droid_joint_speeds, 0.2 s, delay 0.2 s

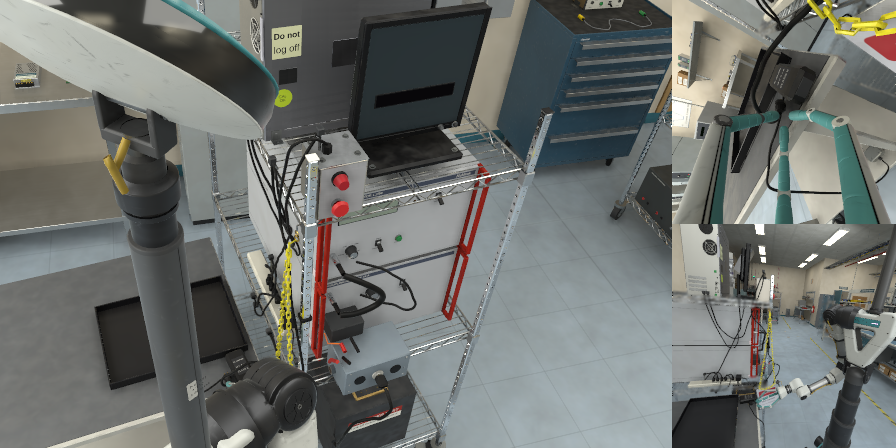R joints -25 -15 18 94 -22 3 -159, 424 -372 21, 88 -31 -36, -31 20 -93, 18, tips 0 -15 200, 13 8 200, -14 8 199. Torso joints 530. Base. Camera -455 211 1608, 50 -55 -67, -70 -71 6

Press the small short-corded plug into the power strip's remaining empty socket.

[0.05, 0.01, 0.00, -0.02, -0.01, -0.02, 0.01, 0.89, 0.000, 0.000, 0.000, 0.000, 0.000, 0.000, 0.000, 0.000, 0.000, 0.000, 0.000, 0.000, 0.00]
